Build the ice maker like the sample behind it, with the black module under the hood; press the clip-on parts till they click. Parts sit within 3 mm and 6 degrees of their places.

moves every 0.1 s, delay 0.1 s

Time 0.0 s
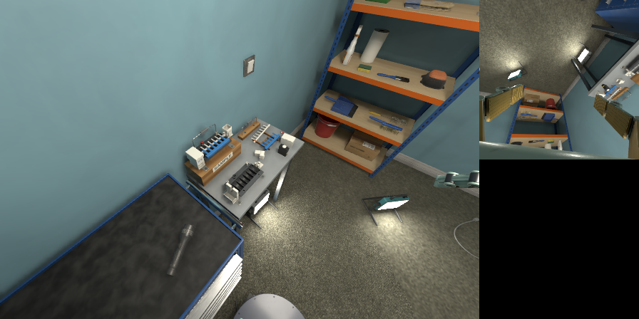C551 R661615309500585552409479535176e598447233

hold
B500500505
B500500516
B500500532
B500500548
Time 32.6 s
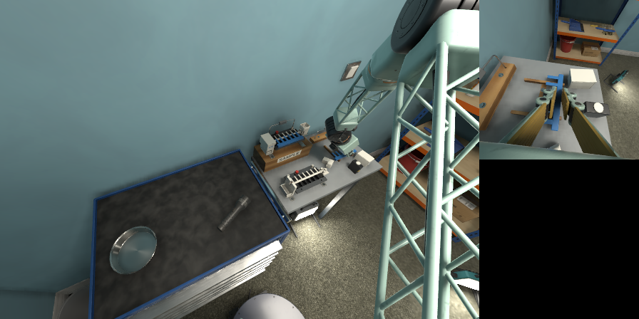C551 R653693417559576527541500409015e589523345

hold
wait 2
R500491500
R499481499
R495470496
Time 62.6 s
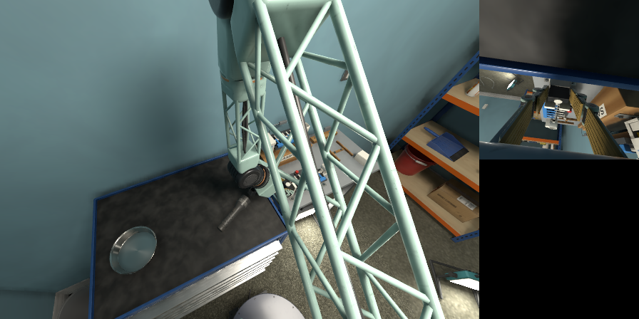C551 R554687358559576526459500591061e506504332

R494482497
R496474497500499499500
R505470502
R523471509501499498500
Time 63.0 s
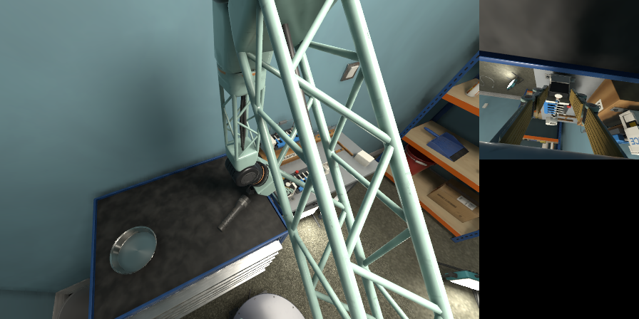C551 R553679357559576527458500591061e507495325

R541475517502498497528
R552481521
R557485523501498497500
R558489524502498497500
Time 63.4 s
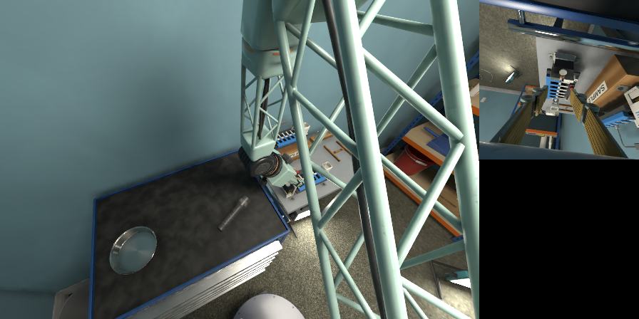C551 R570669364560574529456500590072e525489324

R558492524
R559494524502499497500
R560495524502499497500
R559498524502498497500
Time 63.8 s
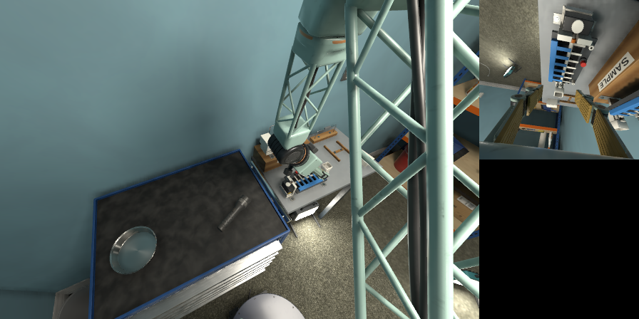C551 R594666374561573531454501589089e546489326

R559499523502498497500
R559500524502498497500
R558501525502498497500
R558502525
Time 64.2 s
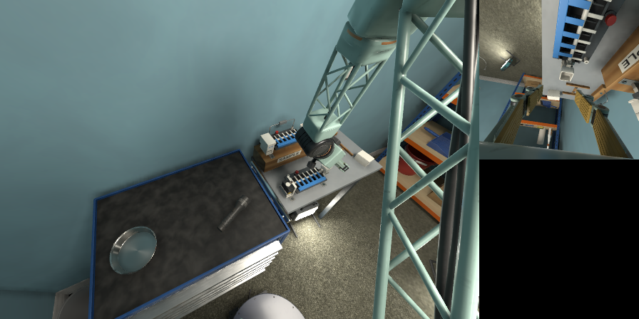C551 R619665383563571533453501588089e565491327

R558505524503498498500
R559507524503498497500
R558509524503498497500
R557513524502498497500
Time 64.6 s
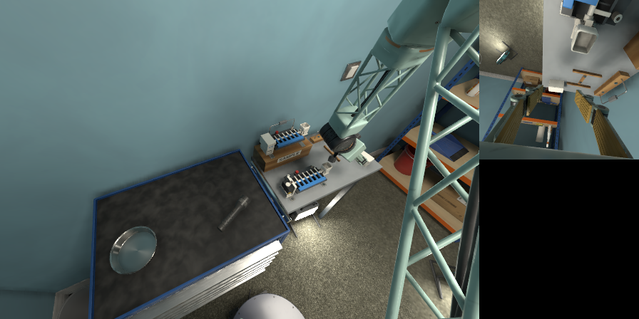C551 R643667393564569535451501587089e582498329

R555516523503498497500
R545521520503497497500
R534523516503497497500
R520521510
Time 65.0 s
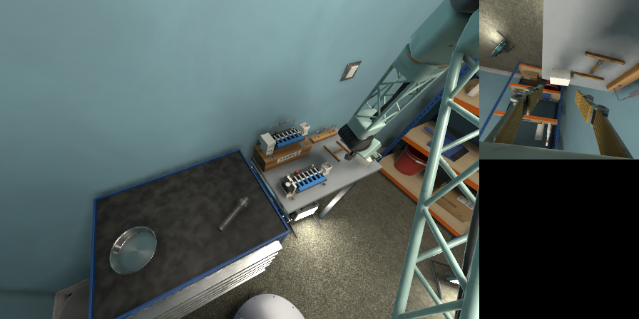C551 R664674402565566538449501586089e596508333

R511517507
R504511504501499499500
R502507502
hold
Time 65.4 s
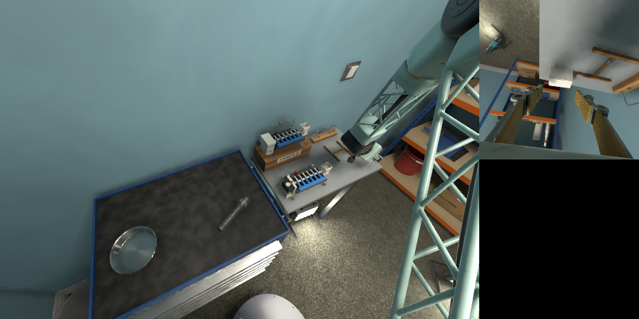C551 R668680404565565539448500585089e599513335

hold
R500500500
hold
hold
R504508503
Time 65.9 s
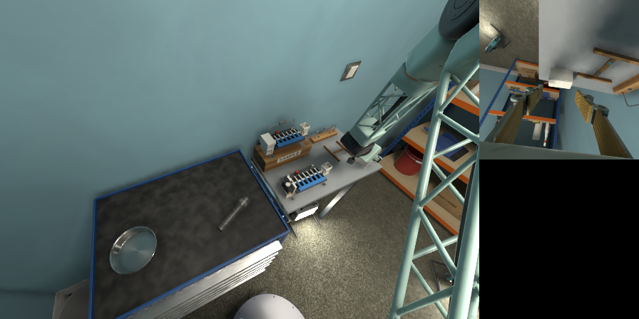C551 R669681404565565540448500585089e600514336

R508516505
R511522507500499499500
R511522507501499499500
R509517506
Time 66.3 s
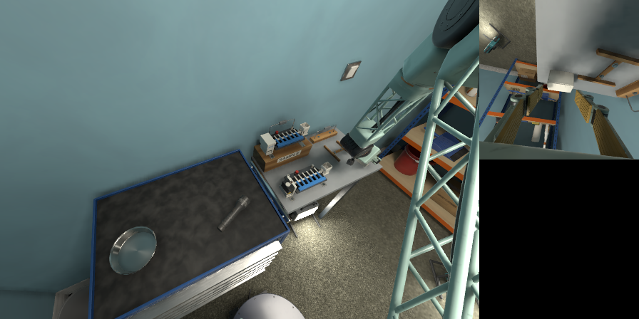C551 R672687407566564540447501585089e603522339

R506513504
R504507503
R503507502
R503507502
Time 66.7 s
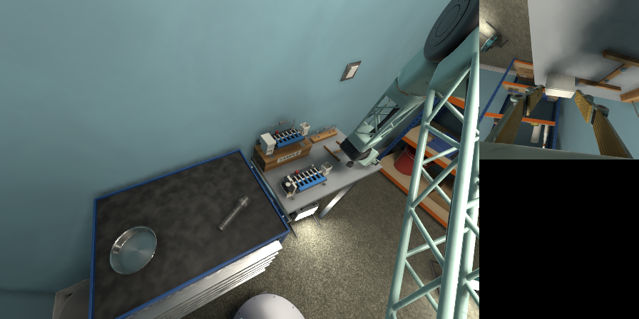C551 R675692408566564540447500585089e605526341

R501503501
hold
R500500500500500500468
hold
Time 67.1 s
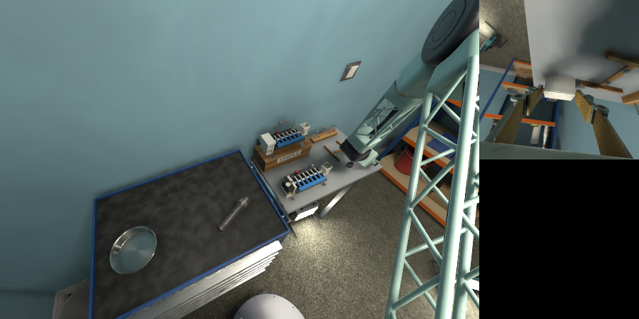C551 R675694409565564541447500585089e606527341

hold
hold
hold
hold
